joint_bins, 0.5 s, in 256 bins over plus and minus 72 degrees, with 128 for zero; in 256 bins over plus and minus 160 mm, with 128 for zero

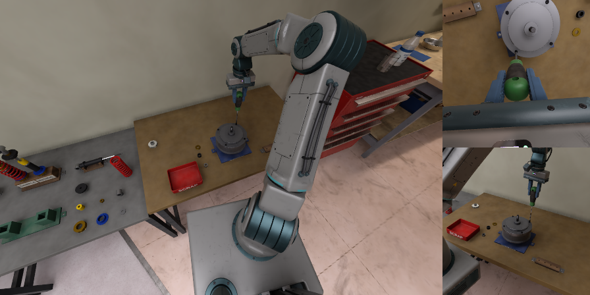R joints 36 37 40 92 -26 63 10, 589 -79 273, -3 0 -100, -3 100 0, 31. Torso joints 596. Base. Head -12 55. Camera -7 134 796, 55 -12 -82, -22 -98 0

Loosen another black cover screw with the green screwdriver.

141 135 150 131 109 132 32 50 128 128 128 128 128 128
